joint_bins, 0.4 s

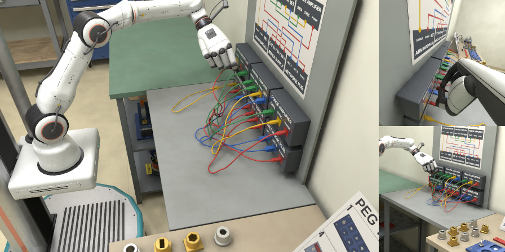R joints -27 34 63 -84 105 96, 759 132 164, 42 -12 -90, 0 -99 13, 0, tips 24 53 155, 26 78 157, 9 65 88, -14 61 79, -31 59 72. Torso joints 320. Base. Camera 428 -953 775, 11 78 -62, 99 -16 -3

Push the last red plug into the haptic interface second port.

129 132 123 128 129 126 1 128 128 128 128 128 128 128 128 128 128 128 128 128 128 128 128 128 128 128
